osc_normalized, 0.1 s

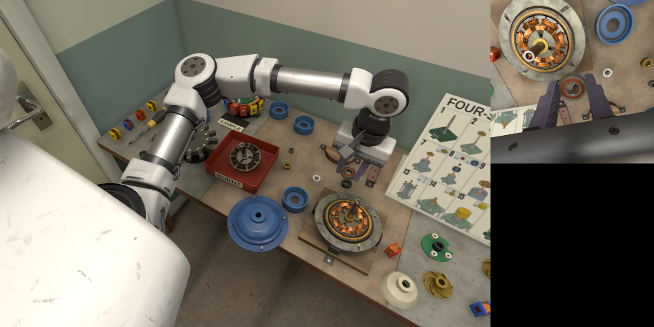R 670 -263 976, -1 2 -100, 2 100 2, 33. Base. Camera 199 -266 1499, 54 34 -77, 53 -85 -1

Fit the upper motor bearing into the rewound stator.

[-0.077, -0.085, -0.016, 0.000, 0.000, 0.000, 1.00, 0.000, 0.000, 0.000]
